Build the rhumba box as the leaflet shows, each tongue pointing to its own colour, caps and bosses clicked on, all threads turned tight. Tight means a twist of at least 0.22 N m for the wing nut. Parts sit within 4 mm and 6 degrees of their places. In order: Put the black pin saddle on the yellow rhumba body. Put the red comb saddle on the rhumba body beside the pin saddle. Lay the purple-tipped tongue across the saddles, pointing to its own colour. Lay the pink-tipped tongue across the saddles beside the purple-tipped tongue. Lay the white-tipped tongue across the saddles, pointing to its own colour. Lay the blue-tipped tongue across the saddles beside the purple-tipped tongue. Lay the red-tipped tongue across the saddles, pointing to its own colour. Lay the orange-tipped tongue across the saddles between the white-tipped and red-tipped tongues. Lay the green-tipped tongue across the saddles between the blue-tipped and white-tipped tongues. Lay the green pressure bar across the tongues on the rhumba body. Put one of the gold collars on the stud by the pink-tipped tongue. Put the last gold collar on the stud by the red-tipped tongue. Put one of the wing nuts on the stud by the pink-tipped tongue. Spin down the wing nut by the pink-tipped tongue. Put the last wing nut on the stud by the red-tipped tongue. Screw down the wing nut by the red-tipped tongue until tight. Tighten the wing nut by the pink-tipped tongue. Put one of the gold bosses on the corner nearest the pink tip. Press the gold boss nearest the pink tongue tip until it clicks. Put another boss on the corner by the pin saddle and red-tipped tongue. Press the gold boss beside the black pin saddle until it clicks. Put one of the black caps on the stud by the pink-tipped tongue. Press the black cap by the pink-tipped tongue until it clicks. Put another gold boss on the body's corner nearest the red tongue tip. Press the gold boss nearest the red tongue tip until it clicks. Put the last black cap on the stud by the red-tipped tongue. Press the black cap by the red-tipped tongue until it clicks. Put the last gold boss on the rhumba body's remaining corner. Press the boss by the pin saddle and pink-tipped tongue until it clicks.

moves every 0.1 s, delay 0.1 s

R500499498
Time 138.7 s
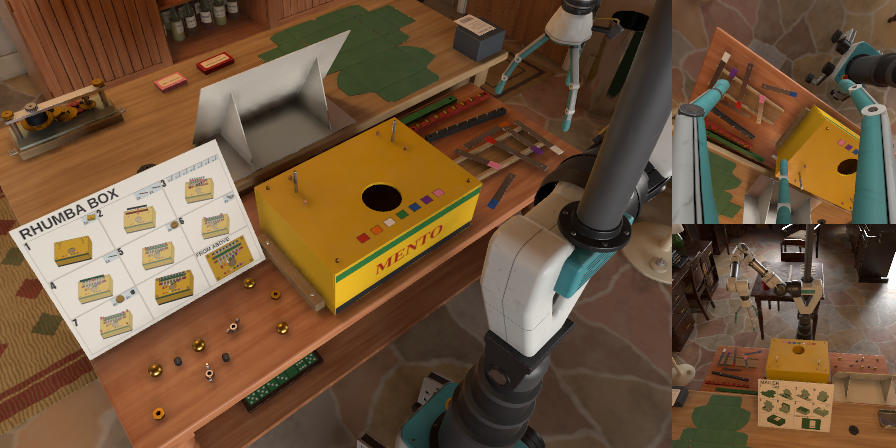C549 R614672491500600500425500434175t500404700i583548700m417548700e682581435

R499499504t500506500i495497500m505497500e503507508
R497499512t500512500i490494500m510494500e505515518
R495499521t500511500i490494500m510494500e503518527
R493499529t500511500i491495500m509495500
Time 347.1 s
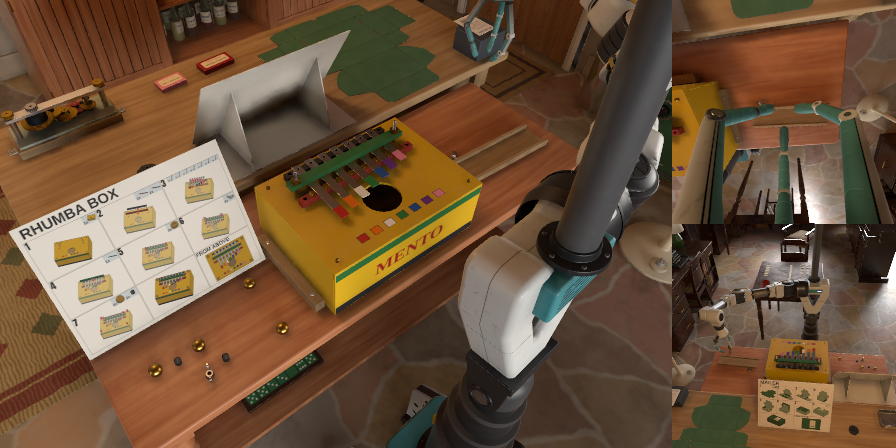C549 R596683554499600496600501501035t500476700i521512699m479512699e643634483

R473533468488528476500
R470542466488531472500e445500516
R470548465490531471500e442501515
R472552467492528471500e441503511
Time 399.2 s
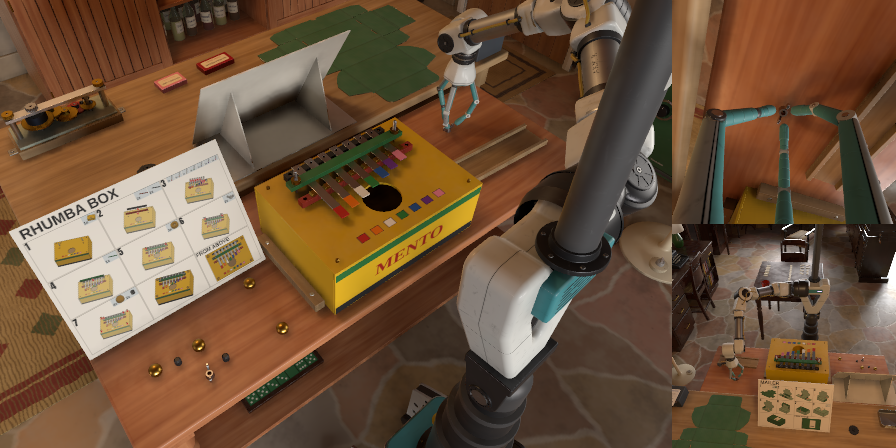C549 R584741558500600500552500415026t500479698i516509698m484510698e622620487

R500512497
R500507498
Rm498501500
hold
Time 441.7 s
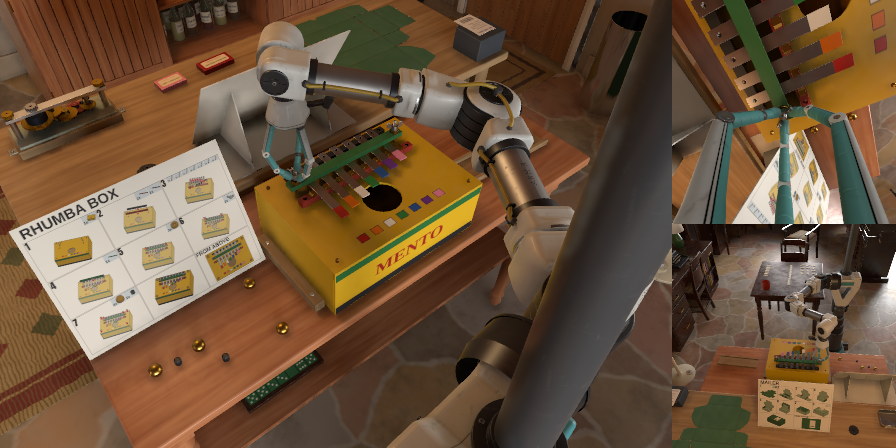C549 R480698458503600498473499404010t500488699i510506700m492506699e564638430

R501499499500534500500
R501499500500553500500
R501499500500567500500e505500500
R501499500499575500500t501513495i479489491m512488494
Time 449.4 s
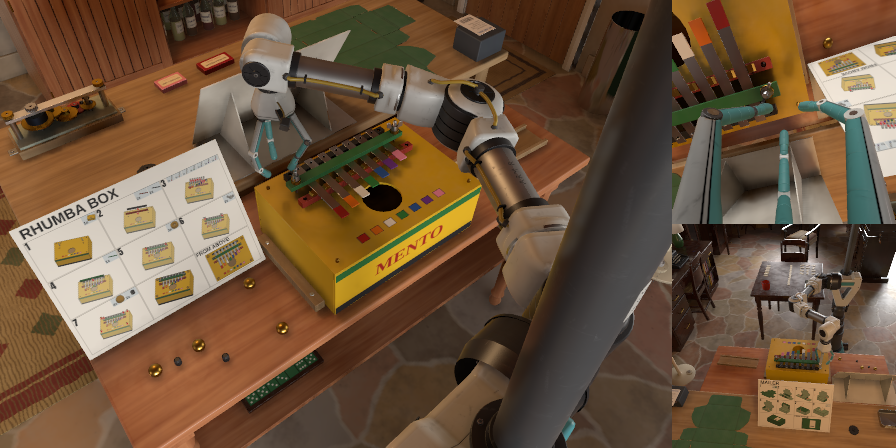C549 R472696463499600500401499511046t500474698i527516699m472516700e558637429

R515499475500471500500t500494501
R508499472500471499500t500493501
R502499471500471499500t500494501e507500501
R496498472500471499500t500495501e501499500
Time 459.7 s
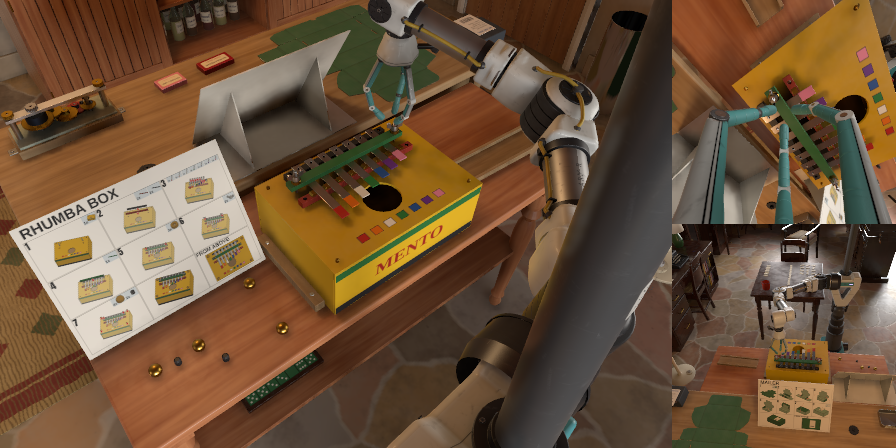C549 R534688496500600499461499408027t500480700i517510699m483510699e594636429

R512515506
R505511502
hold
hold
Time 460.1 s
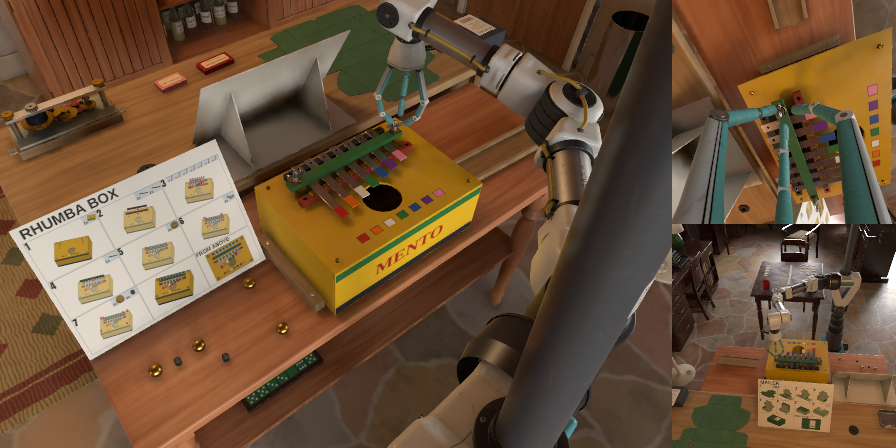C549 R539692499500600500480500402027t500480700i517510699m483510699e596637429

hold
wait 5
R499498497
hold
hold
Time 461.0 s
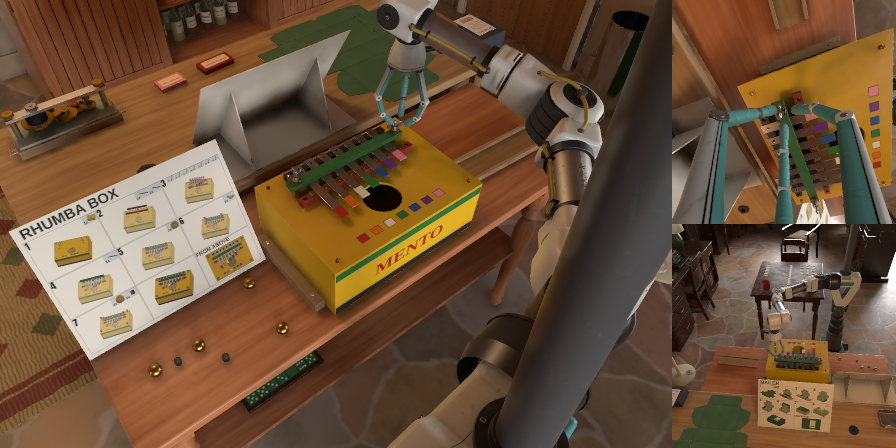C549 R539693499500600500480500402027t500480700i517510699m483510699e596637429

hold
hold
R500499499500485500500
R499501499500472499500
R499508499500472499500
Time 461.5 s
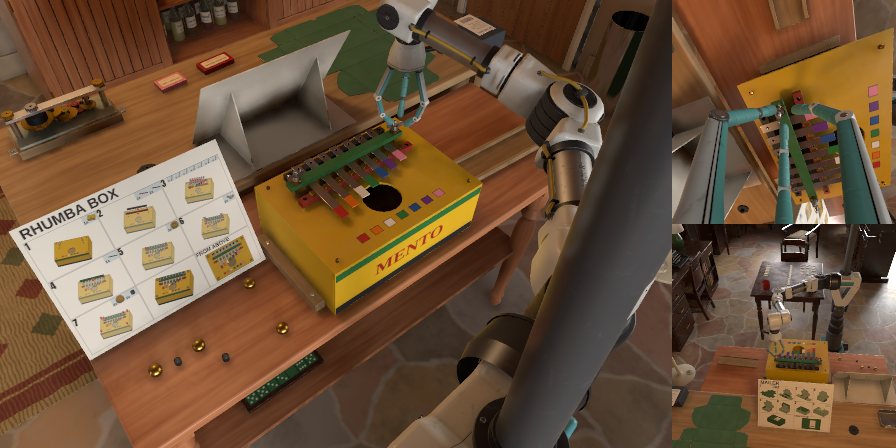C549 R538693499500600500482500402027t500480700i517510699m483510699e597637429

R499515498501484500500
R499514497501507500500
R499508496501528500500e501503500
R497502495500548500500e498500500
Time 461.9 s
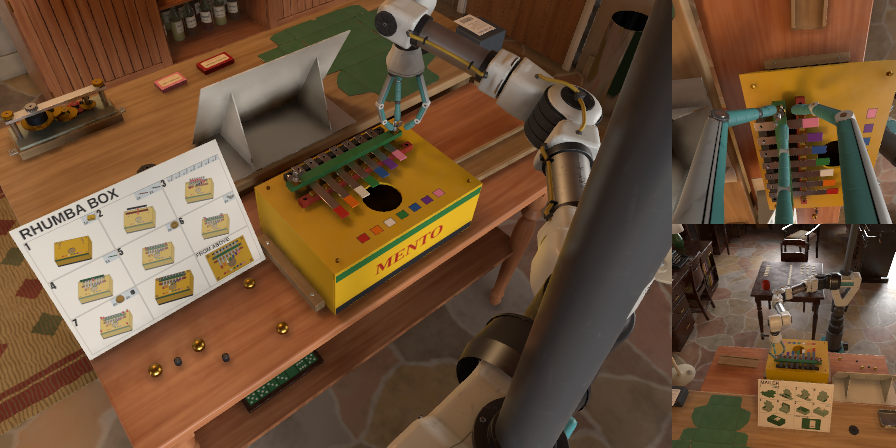C549 R538696499500600500503500400027t500480700i517510699m483510699e597639429

R496499495500561500500e496499501
R495498495500569500500e495501501
R495499496500572500500e495501501
R495499497500574500500e494501501
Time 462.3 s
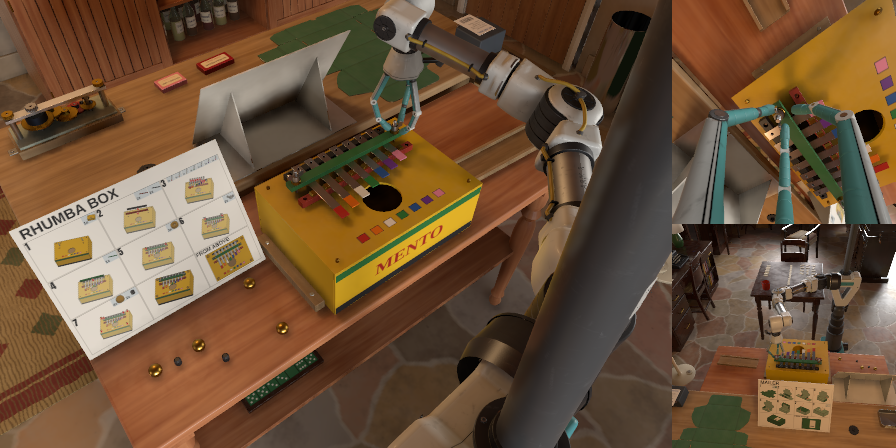C549 R537697499500600500457500410028t500479700i517510699m484511699e597639429

R495498497500574500500t500503499m497497500e492501502
R495498498500574500500e491502502
R495499499500574500500t500504499e491501502
R495498500500574500500m497496501
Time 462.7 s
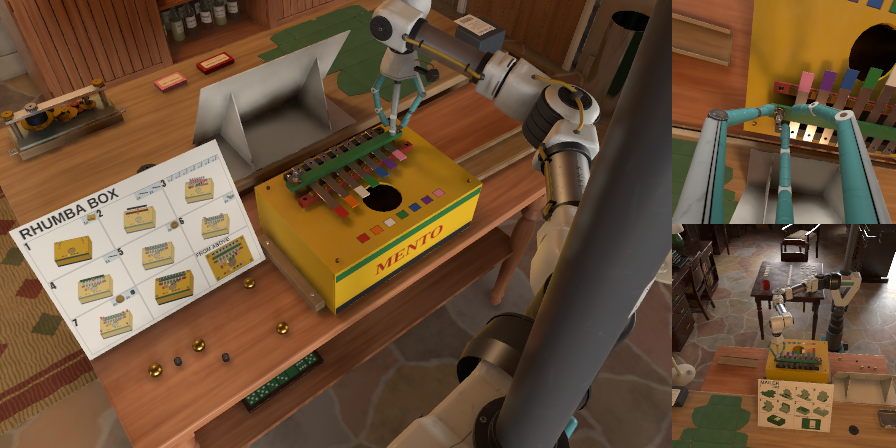C549 R536697499500600500406500467028t500478700i517510699m484512699e595639429

R496498501500574500500
R496498502500574500500
R497499503501575500500t500504499m498495500e491502501
R499499503501575500500m498494500
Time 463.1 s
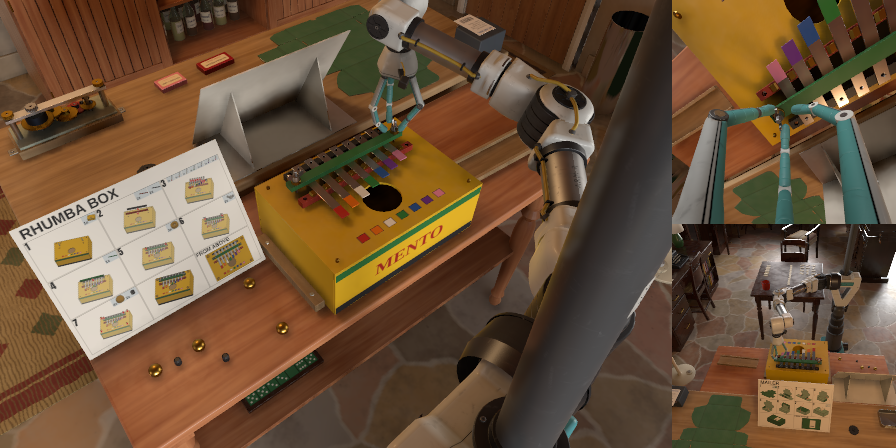C549 R534697500500600500415500552028t500479700i517510699m483512700e593639429

R500498503501574500500m498494499
R501498503500570501500m497493499e492501502
R501498502500565501500m496492499
R501498501500557501500m495491500
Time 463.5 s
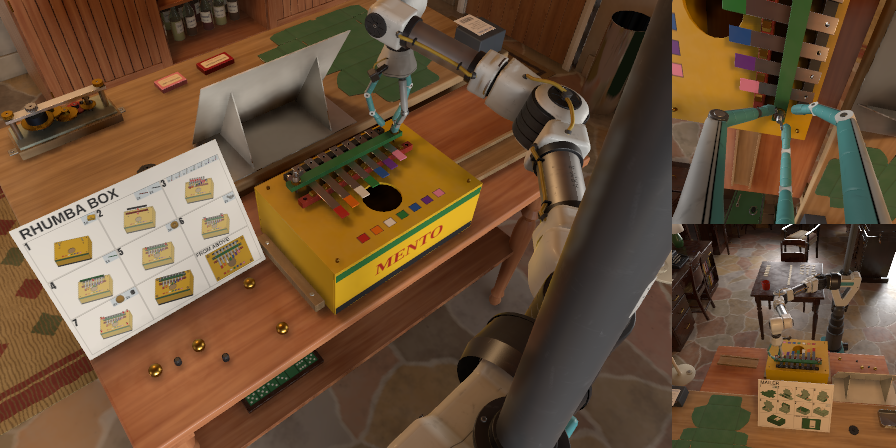C549 R534697501501600500468500595028t500479700i517510699m485513700e591639430

R501498501500549500500t500505499m495490500
R501498500500540500500m494489500
R500498499501531500500m493489500e497499501
R500498498501520500500t500506498m492488500
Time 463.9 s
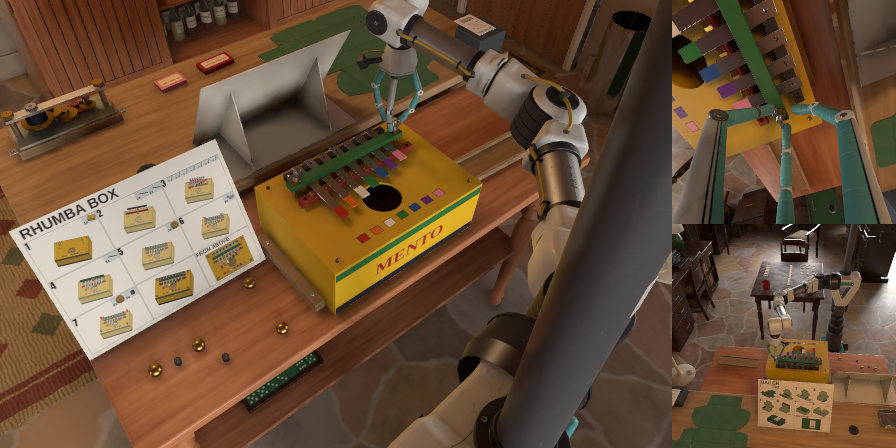C549 R535697502500600500527500596027t500479700i517510699m486513699e590640430

R499498498
Rt500507498m491487500
Rm490486500
Rt500508498m489486500
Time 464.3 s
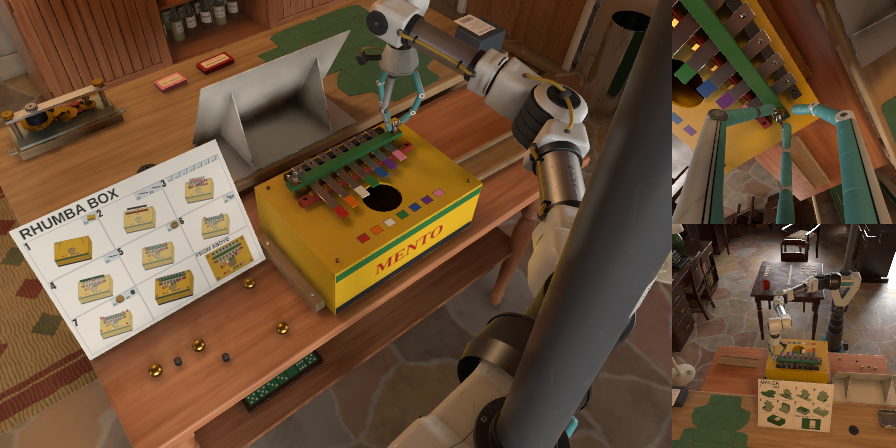C549 R535697503501600500547500588028t500478700i517510699m486513699e591639430

Rt500509498m488485500
R498498497500499500500m487484500
R497498497500488500500t500510498
R496498497500474500500m486483500
R496499496500463500500m486483499
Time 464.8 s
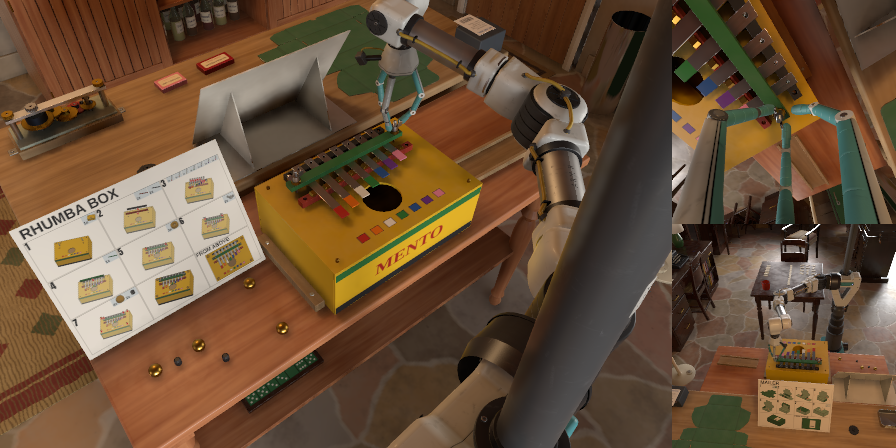C549 R535697503501600500542500591028t500479700i517510699m485513700e591639430

R497497496500460500500t500510498m487483499
R498490496500469500500
R500482496t500508498m493486499
R501481497m495488498
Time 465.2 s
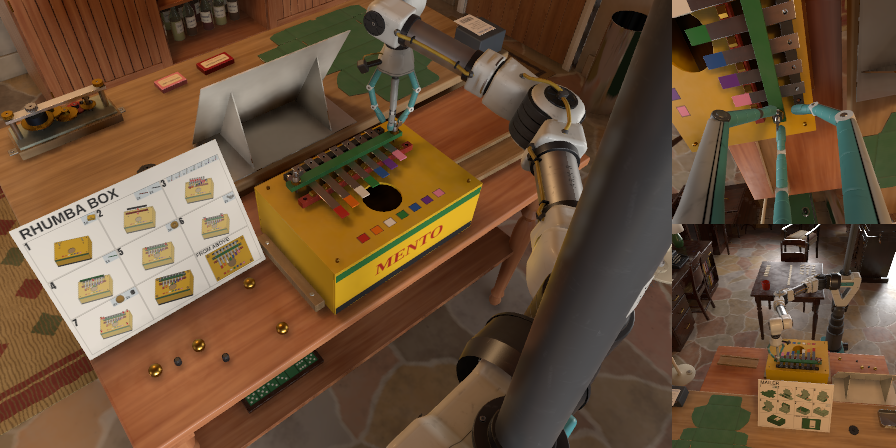C549 R534697502501600500505500600028t500482700i517510699m477507700e590639430

Rt500506498m497489498
R501492496500499500500t500502499m498489498
Rt500494501m507507500
Rt500493502m508511501
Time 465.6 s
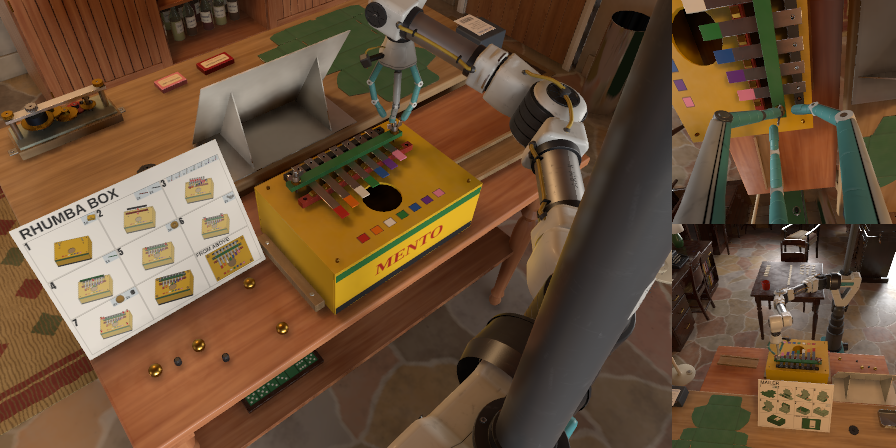C549 R534693502500600500501500600026t500487698i517510699m474496698e590638430

Rt500494501m507511501
R500496498t500495500i502502500m501507500
R499488498t500494500i505503500m497505500e495492500
R497477496e493489500
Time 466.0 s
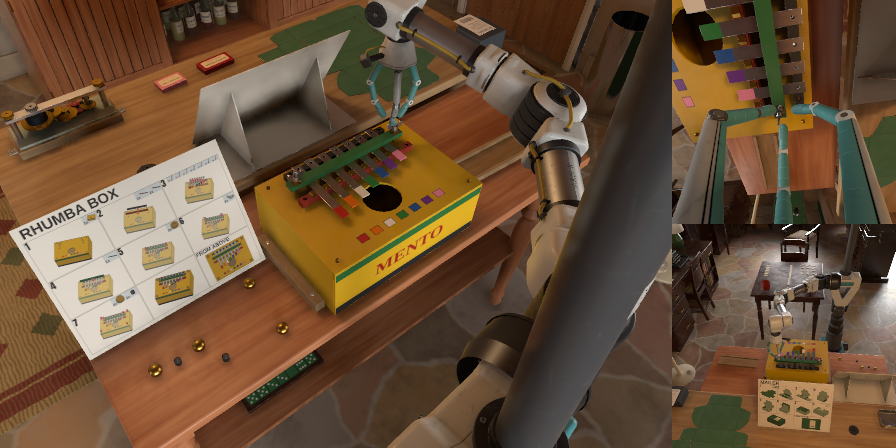C549 R534693502500600500501500600030t500478699i519511700m481510699e590638430

R489468487
R478465476t500499500m499501500
R465474463
R455487454
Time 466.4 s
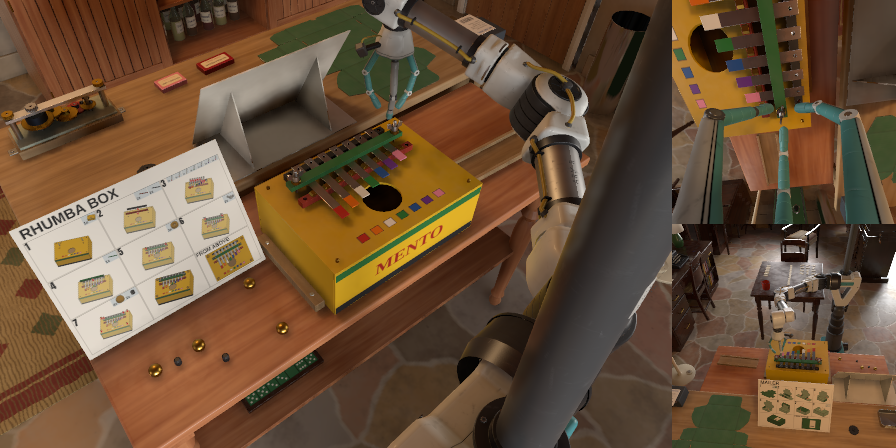C549 R530684498500600500501500600037t500475699i522513700m478512699e589634430

R449498448e493502501
R447505446e491503501
R447507445e486503502
R447507444e483503502
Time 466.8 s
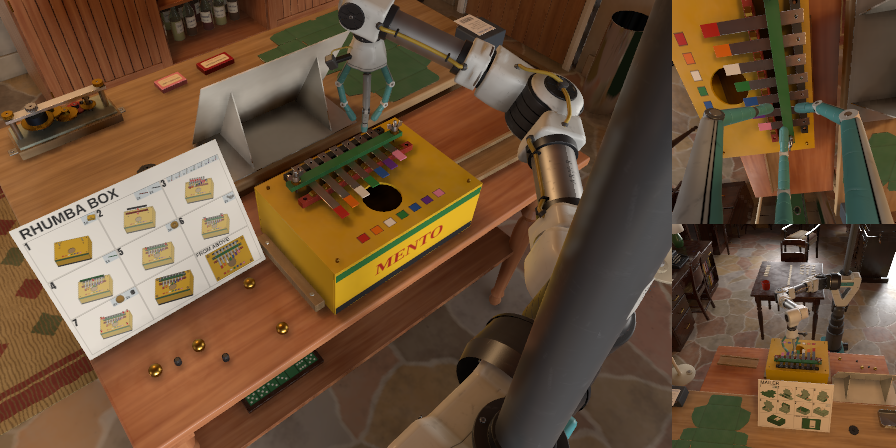C549 R515683483501600501501499600038t500475699i522513700m478513699e587634430

R446507443
R446507443
R446507444
R446506445
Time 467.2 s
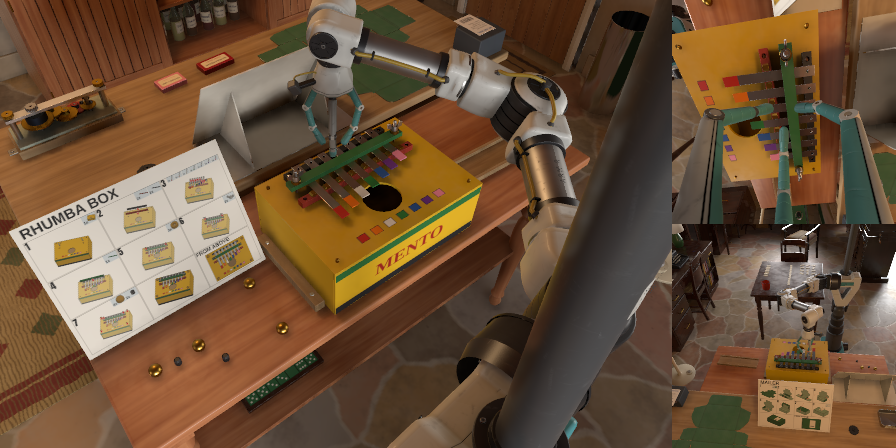C549 R500685468501600501501499600038t500475699i522513700m478513699e581635430

R447507445e466502500
R446507444e464501498
R447508444e461501497
R447510444e458504496
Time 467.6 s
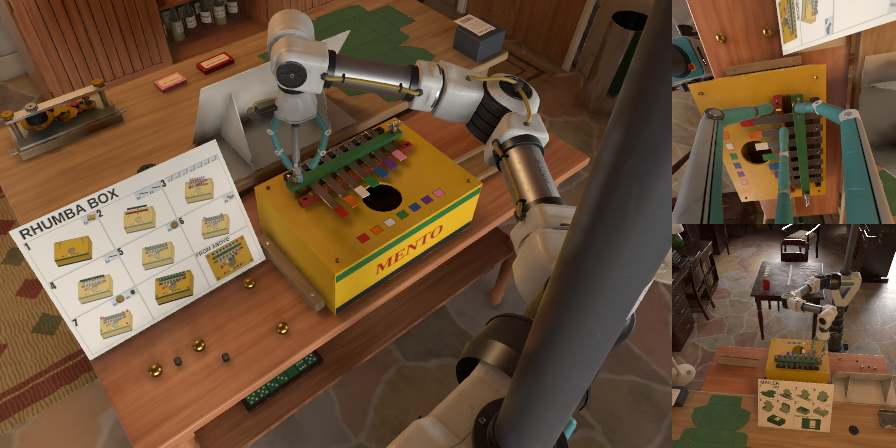C549 R481688449501600501501499600038t500475699i522513700m478513699e571635430

R448516446e458507495
R449523448e458510493
R454533453e463515493
R460544458e466521492
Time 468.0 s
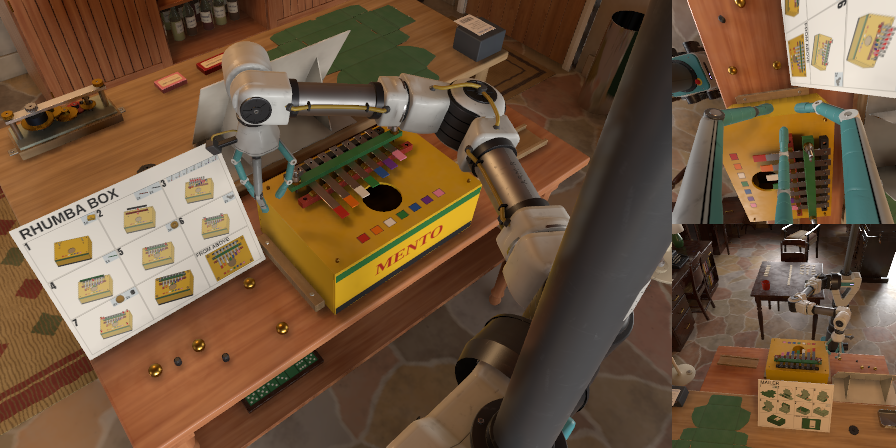C549 R465694433501600501501499600038t500475699i522513700m478513699e557637429

R469556466e476529494
R476564475e481533494
R485570483e491535496
R492571490
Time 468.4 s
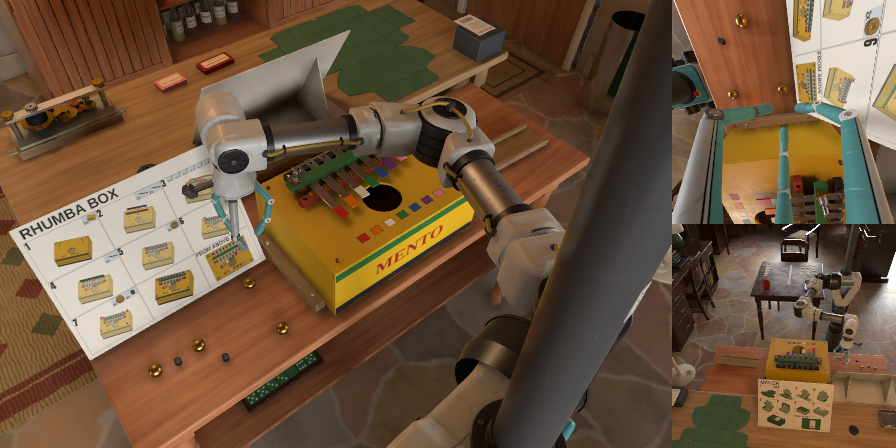C549 R455711423501600500501500600038t500475699i522513700m478513699e547644427

R497567495
R499558497
R500544498500500501500
R500530498
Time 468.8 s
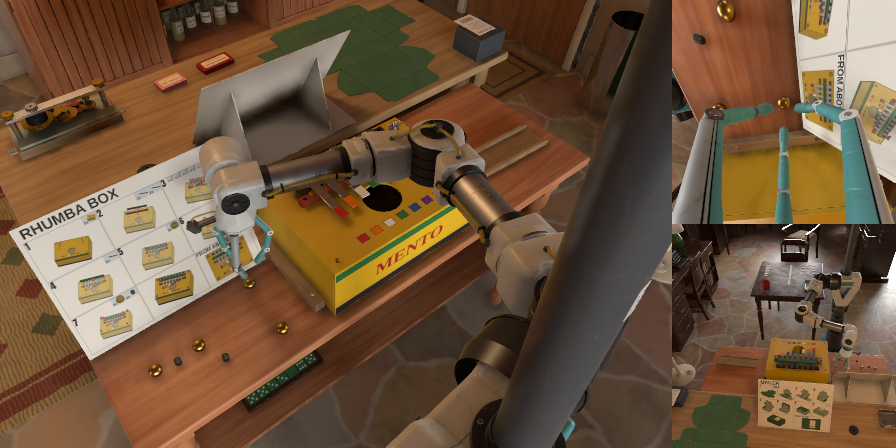C549 R454732421501600500501500600038t500475699i522513700m478513699e545654425

R500517499
hold
hold
hold
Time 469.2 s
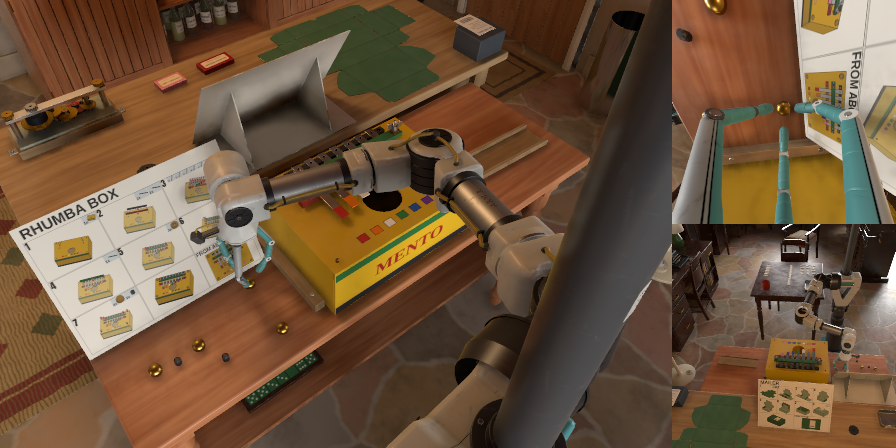C549 R454738421500600500501500600038t500475699i522513700m478513699e546659425

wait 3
R500505498
R500512498
R500518498
R500519499
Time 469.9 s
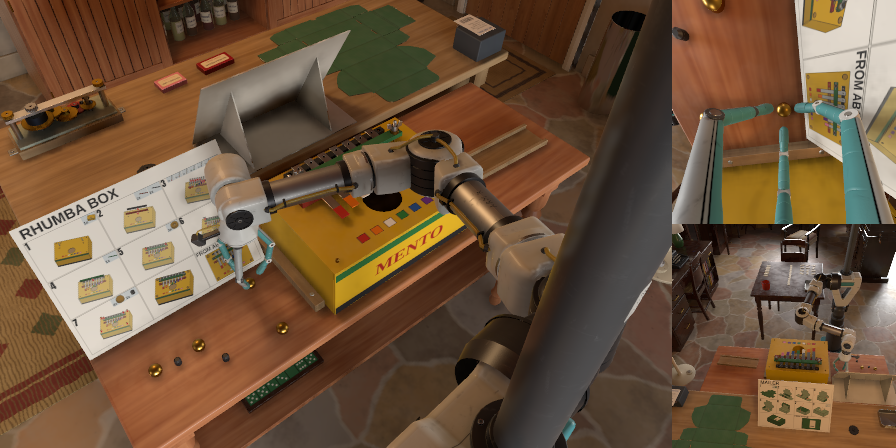C549 R454740421500600500501500600038t500475699i522513700m478513699e546660425

R500516498
R500512498
R500507499
hold
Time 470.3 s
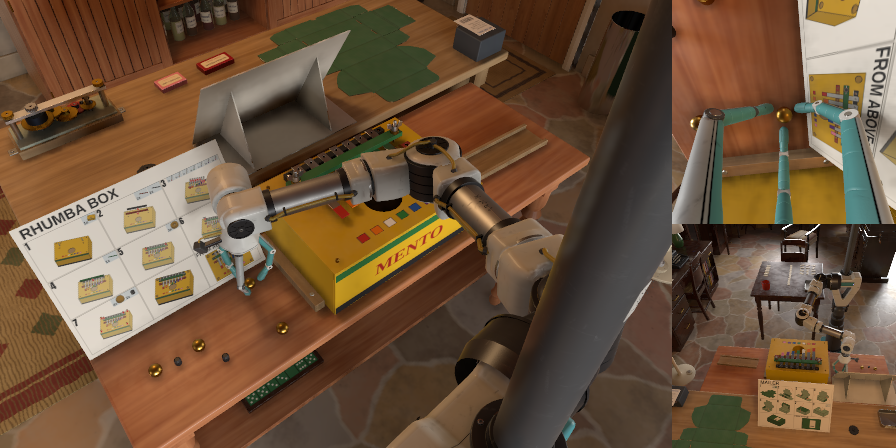C549 R454746421500600500501500600038t500475699i522513700m478513699e545663424

hold
R500500499
Ri500501500
hold
Rt500502500i498500500m502499500
Rt500504500i496498500m504498500
Rt500504500
Rt500504500i496498500m504498500
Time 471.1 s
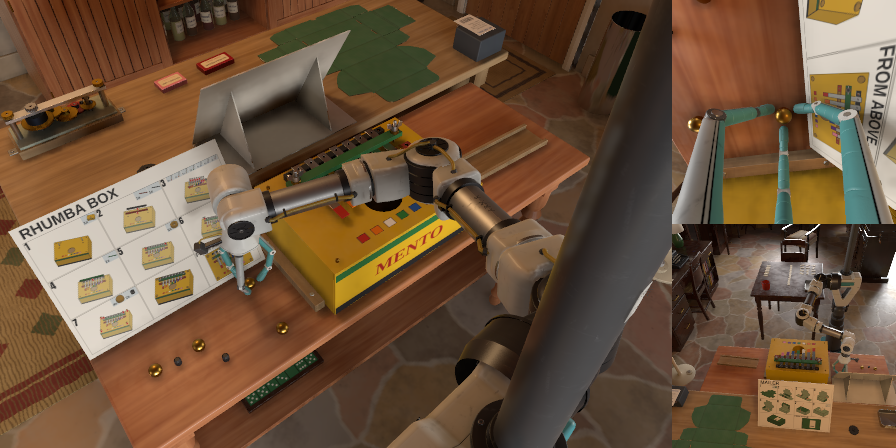C549 R454746421500600500501500600032t500478699i520511699m480511699e545663424

Rt500504500i496498500m504498500
Rt500504500i496498500
Rt500504500i496498500m504498500
Rt500505500i496498500m504498500
Rt500502499i498499499m502499499
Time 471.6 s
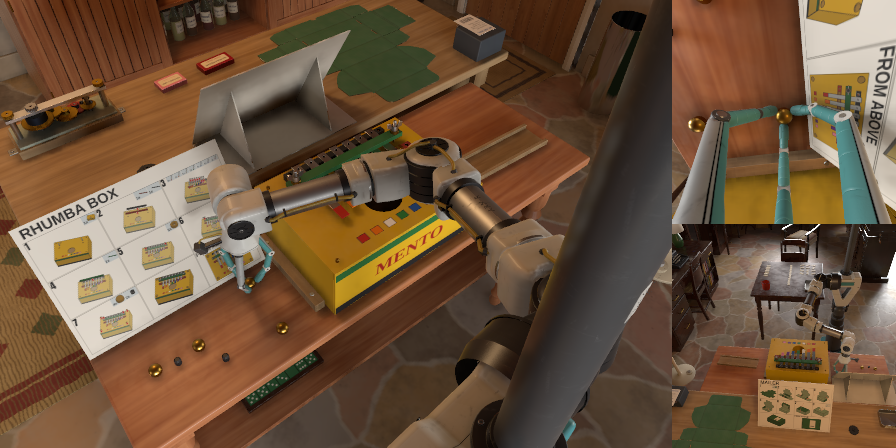C549 R454746421500600500501500600023t500483700i515509700m484509700e545663424

Rt500506498i491495497m509495497
Rt500511496i485491494m515491494
Rt500513495i483490493m517490493
Rm517491494
hold
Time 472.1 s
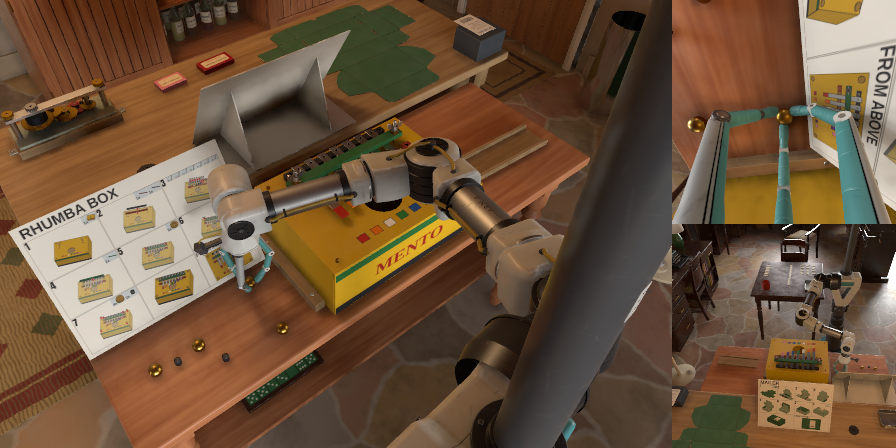C549 R454746421500600500501500600020t500485698i514508699m485508699e545663424

Rt500511497m516491494
hold
hold
R500489498e500493501
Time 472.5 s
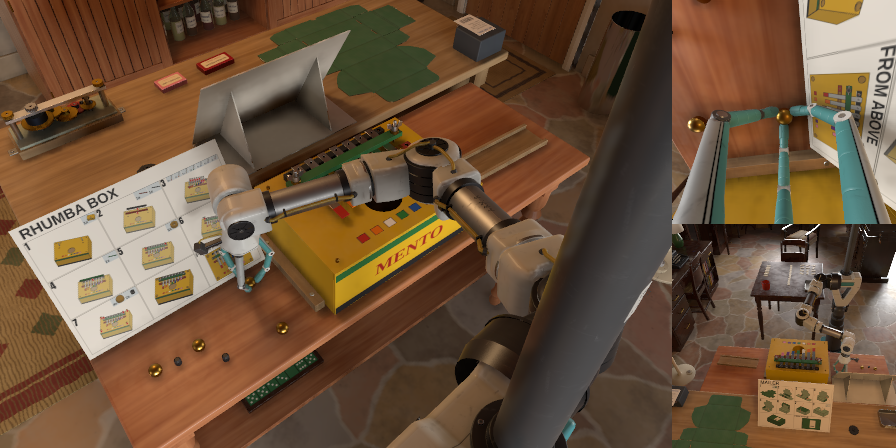C549 R454746421500600500501500600020t500484698i514508699m485509699e545663424

R500478498e500487503
R500461499
R500448499
R502437499
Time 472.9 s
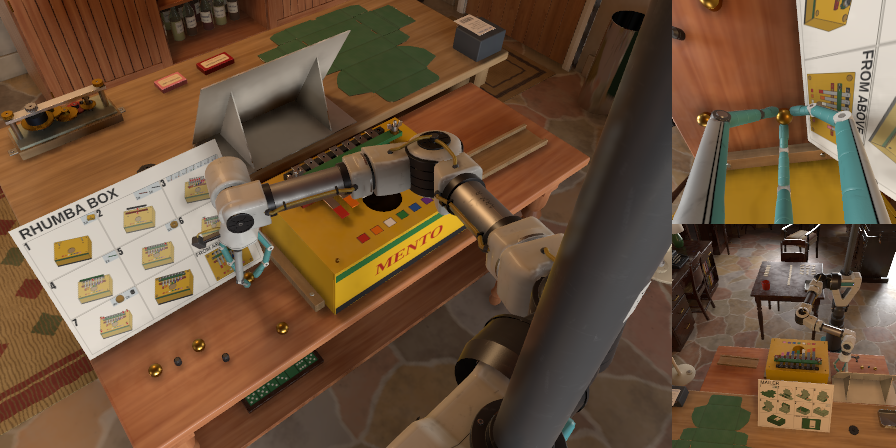C549 R454739421500600500501500600020t500484698i514508699m485508699e546660424

R504430500
R511428501e510465506
R519429502e517465507
R532436504e529468509
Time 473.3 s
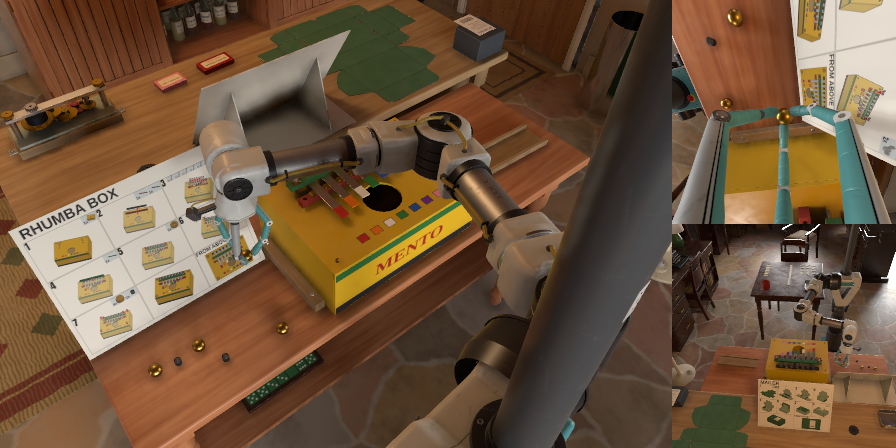C549 R455719422500600500501500600020t500484698i514508699m485508699e547651426

R544444506
R556457508
R563468509
R569480510i483492494m517491494
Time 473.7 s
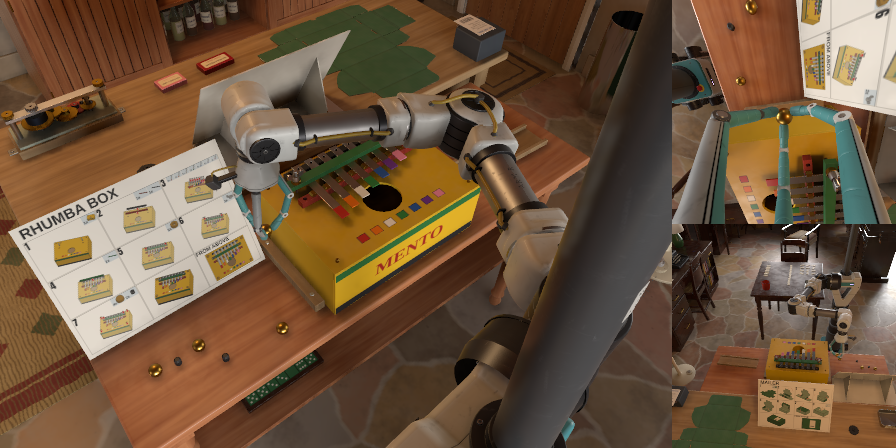C549 R469702424499600500501500600020t500484698i514508699m485508699e558642429

R571488510
R572494511
R572496511e572499494
R572498511
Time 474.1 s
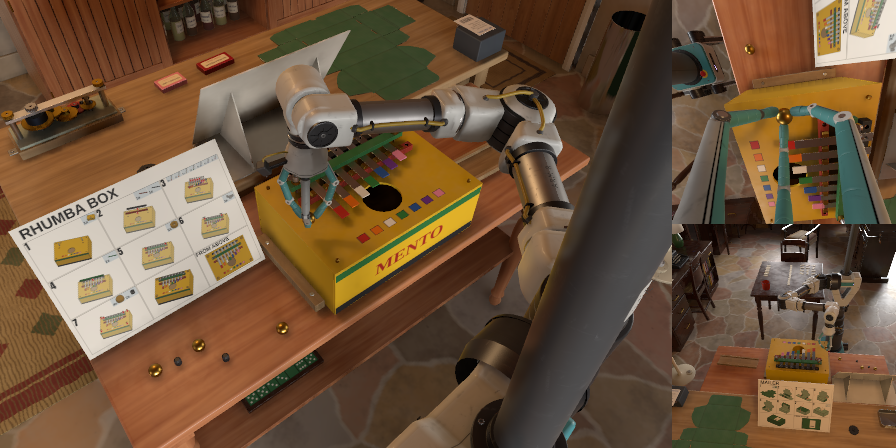C549 R491698428499600500501500600020t500485698i514509699m485508699e579641431

R573498511
R573498512
R572498514
R571497518
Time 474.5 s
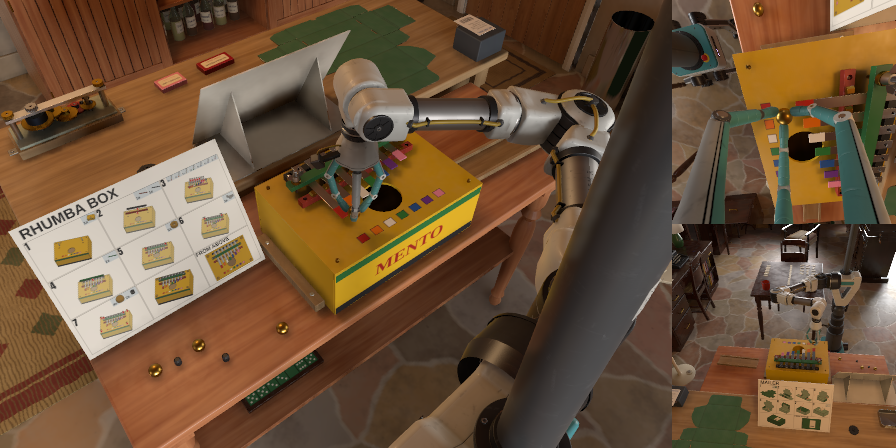C549 R514698432499600500501500600020t500485698i514509699m485508699e602641427

R570498520
R568498525i483491494m518492494
R567498528
R565497532
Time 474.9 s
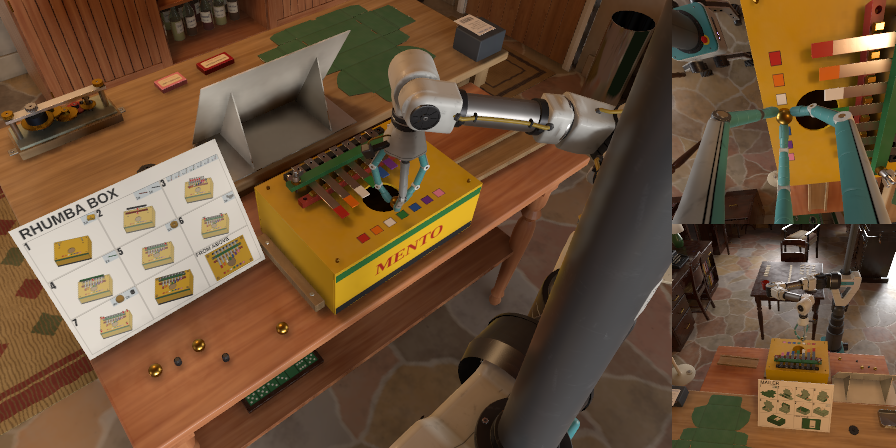C549 R536698439499600500501500600020t500485698i514509699m485509699e622641419

R564497535
R562497538
R561497540
R560498540
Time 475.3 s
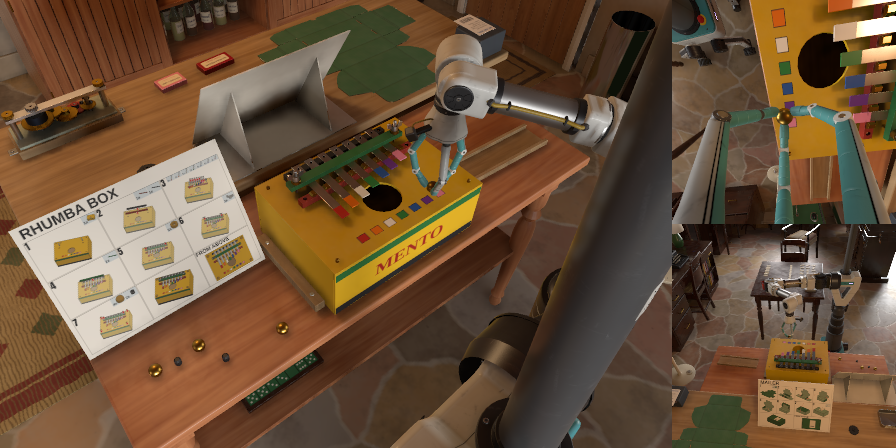C549 R555697451499600500501500600020t500485698i514509699m485509699e635641410

R558499539
R549507533
R538516525
R524520515
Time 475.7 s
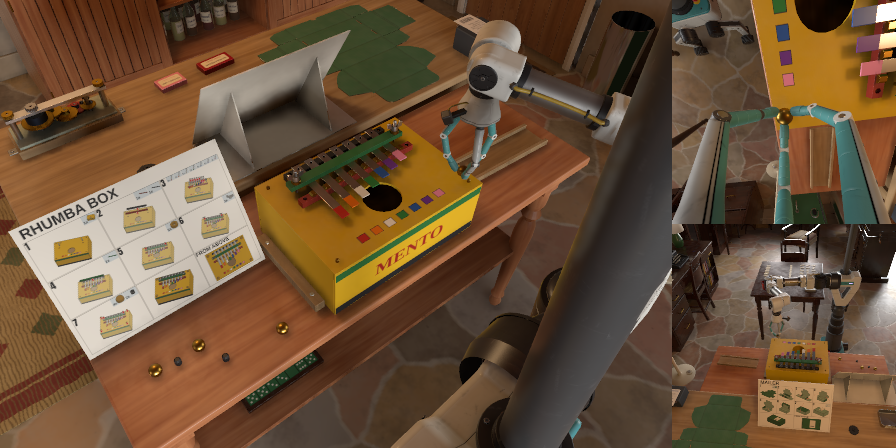C549 R571698462499600499501501600020t500485698i514509699m485509699e642641405

R512518507
R505511502
R501505499
hold
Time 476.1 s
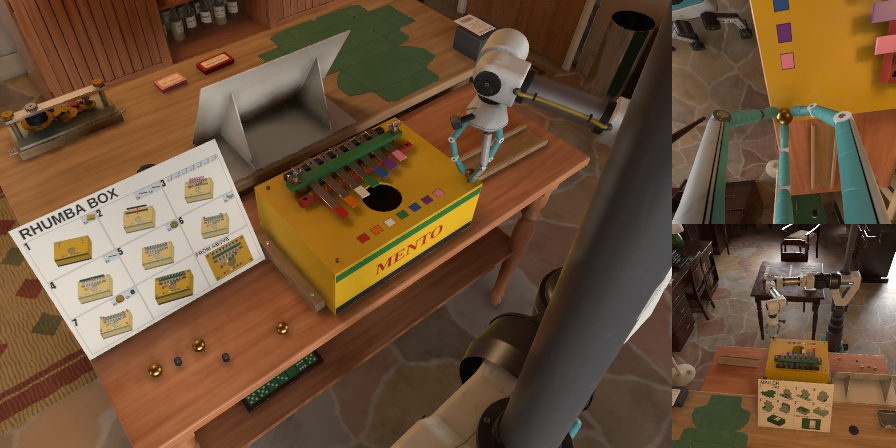C549 R577704466500600500501500600020t500485698i514509699m485509699e644641403

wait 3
Rt500510497i482491493m518491493
hold
hold
R499501499
R498504500
